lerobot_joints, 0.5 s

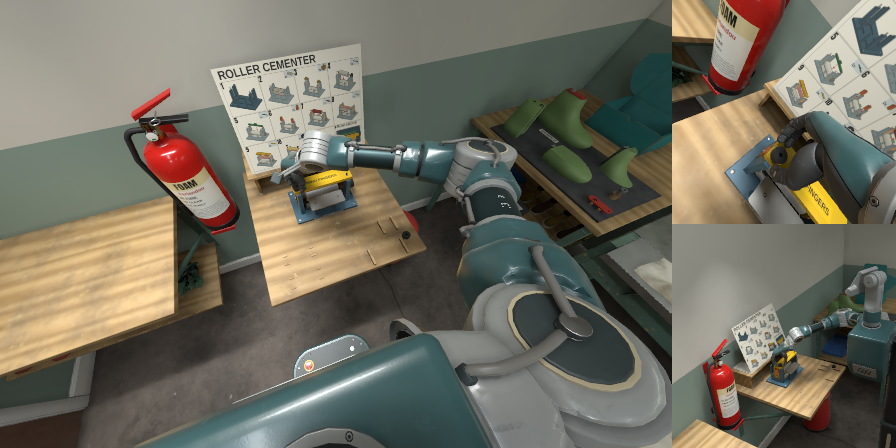R joints 68 40 -83 98 46 -55 44, 595 -57 150, 1 0 -100, 92 39 1, 36, tips 15 21 124, 24 72 125, 7 72 125, -10 40 66, -21 39 59. Torso joints 805. Base. Head -19 59. Camera 118 -25 690, 48 -16 -86, -32 -95 0
{"j1.pos": 67.5, "j2.pos": 39.8, "j3.pos": -83.5, "j4.pos": 98.0, "j5.pos": 46.0, "j6.pos": -55.2, "j7.pos": 44.3, "grip.pos": 37, "thumb_x.pos": 14.8, "thumb_y.pos": 21.4, "thumb_z.pos": 124.3, "index_x.pos": 23.9, "index_y.pos": 72.0, "index_z.pos": 125.2, "middle_x.pos": 6.6, "middle_y.pos": 72.3, "middle_z.pos": 125.4, "ring_x.pos": -9.9, "ring_y.pos": 40.0, "ring_z.pos": 65.9, "little_x.pos": -21.3, "little_y.pos": 38.5, "little_z.pos": 59.3, "t1.pos": 804.6, "forward.pos": 0.0, "left.pos": 0.0, "turn_left.pos": 0.0, "pan.pos": -18.8, "tilt.pos": 59.2}

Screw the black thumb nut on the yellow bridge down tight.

{"j1.pos": 67.4, "j2.pos": 39.9, "j3.pos": -83.5, "j4.pos": 98.2, "j5.pos": 45.8, "j6.pos": -55.4, "j7.pos": 44.6, "grip.pos": 7, "thumb_x.pos": 16.7, "thumb_y.pos": 45.5, "thumb_z.pos": 118.3, "index_x.pos": 22.4, "index_y.pos": 58.7, "index_z.pos": 123.0, "middle_x.pos": 5.7, "middle_y.pos": 57.3, "middle_z.pos": 121.4, "ring_x.pos": -9.9, "ring_y.pos": 39.9, "ring_z.pos": 62.9, "little_x.pos": -21.3, "little_y.pos": 39.5, "little_z.pos": 57.3, "t1.pos": 804.6, "forward.pos": 0.0, "left.pos": -0.1, "turn_left.pos": 0.0, "pan.pos": -18.8, "tilt.pos": 59.1}
